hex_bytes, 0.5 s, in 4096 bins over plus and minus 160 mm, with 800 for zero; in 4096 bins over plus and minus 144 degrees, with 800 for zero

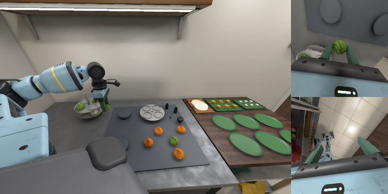R 399 159 -253, 0 100 0, 66 0 -75, 110. L -227 338 444, 0 100 0, 7 0 -100, 43. Base. Head 49 32. Camera 1312, 0 52 85, 100 0 0

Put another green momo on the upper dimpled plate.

8008008008008008000003D25D57D78008008009C3800800800800800
